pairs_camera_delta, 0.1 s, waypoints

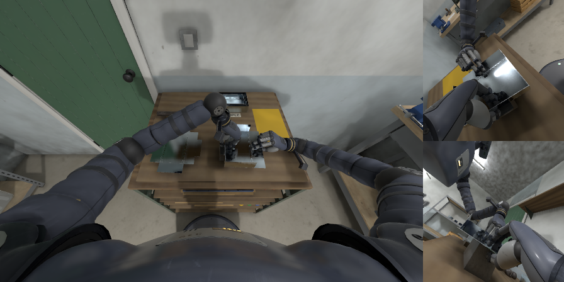R 188 30 620, -91 24 35, -42 -50 -75, 8, tips 15 32 124, 24 56 125, 6 55 126, -10 40 66, -21 39 60. L 59 17 612, -27 53 80, -96 -14 -23, 2, tips 15 -36 123, 24 -53 123, 7 -53 124, -11 -43 56, -22 -42 51. Base. Head 0 56. Camera 614, 0 -56 -83

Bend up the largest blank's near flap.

R: position x=+1 y=+0 z=+0 grip=-8 thumb thumb_x=+1 thumb_y=+6 thumb_z=-2 index index_x=+0 index_y=-5 index_z=+0 middle middle_x=+0 middle_y=-4 middle_z=-2 ring ring_x=+0 ring_y=+0 ring_z=+0 little little_x=-1 little_y=+0 little_z=+0 | L: position x=+1 y=+0 z=+0 rotation rx=+0.2 ry=+0.1 rz=-0.5 grip=+19 thumb thumb_x=+0 thumb_y=+9 thumb_z=+1 index index_x=+0 index_y=-11 index_z=+2 middle middle_x=-1 middle_y=-12 middle_z=+1 ring ring_x=+0 ring_y=+1 ring_z=+4 little little_x=+1 little_y=+3 little_z=+3 | base forward=+0 left=+0 turn_left=+0.0 | head pan=+0.8 tilt=-0.8
